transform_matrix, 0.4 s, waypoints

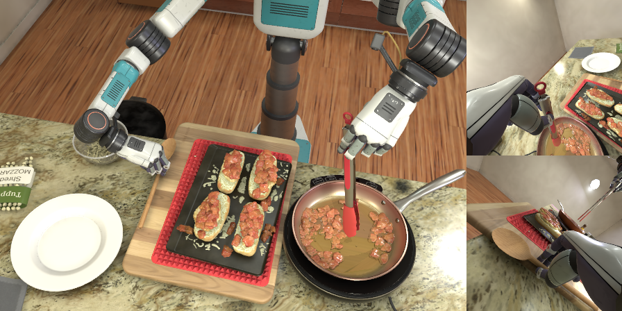R 586 -267 32, 0 26 -97, -3 96 26, 6, tips 15 37 122, 24 58 122, 6 58 123, -8 29 70, -16 30 60. L 718 185 394, -9 -21 -97, -90 43 0, 14, tips 15 -33 122, 24 -62 123, 5 -61 123, -8 -29 64, -17 -31 56. Camera 1311 89 1053, -62 -13 -78, -21 98 0
right matrix: -1.000 -0.027 -0.004 0.586 -0.027 0.965 0.262 -0.267 -0.003 0.262 -0.965 0.032; gripper: 0.006; thumb: 0.015 0.037 0.122; index: 0.024 0.058 0.122; middle: 0.006 0.058 0.123; ring: -0.008 0.029 0.070; little: -0.016 0.030 0.060
left matrix: -0.415 -0.905 -0.095 0.718 -0.880 0.426 -0.208 0.185 0.229 -0.003 -0.973 0.394; gripper: 0.014; thumb: 0.015 -0.033 0.122; index: 0.024 -0.062 0.123; middle: 0.005 -0.061 0.123; ring: -0.008 -0.029 0.064; little: -0.017 -0.031 0.056

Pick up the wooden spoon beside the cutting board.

right matrix: -1.000 -0.026 -0.003 0.586 -0.026 0.968 0.249 -0.267 -0.003 0.249 -0.969 0.032; gripper: 0.000; thumb: 0.017 0.050 0.117; index: 0.023 0.052 0.120; middle: 0.005 0.051 0.120; ring: -0.008 0.029 0.064; little: -0.017 0.031 0.057
left matrix: -0.329 -0.942 -0.067 0.730 -0.922 0.336 -0.191 0.206 0.202 -0.001 -0.979 0.367; gripper: 0.000; thumb: 0.016 -0.046 0.117; index: 0.022 -0.057 0.122; middle: 0.005 -0.053 0.119; ring: -0.008 -0.029 0.063; little: -0.016 -0.031 0.057
